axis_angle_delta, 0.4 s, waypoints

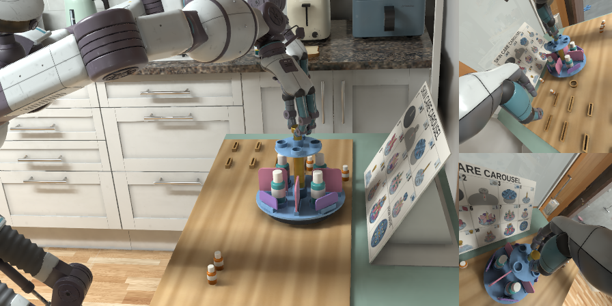R 848 9 229, -1 -1 -100, 54 -84 0, 27, tips 20 34 153, 34 81 154, 8 81 153. L 810 307 217, 0 0 -100, -70 71 -1, 19, tips 22 -30 153, 23 -86 155, 9 -54 93. Base. Camera 963 -1377 821, -18 89 -42, 98 16 -8

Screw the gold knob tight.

right position: 0.0 -0.1 0.0; rotation: 0.02 0.00 1.00 43.9; gripper: 2.9; thumb: 0.0 -0.1 0.0; index: 0.0 0.0 0.0; middle: 0.0 0.1 0.0
left position: 0.0 -0.1 0.0; rotation: 0.99 -0.10 0.11 0.1; thumb: 0.0 0.0 0.0; index: 0.0 -0.1 0.0; middle: 0.0 0.0 0.0
base: 0.0 0.0 0.0
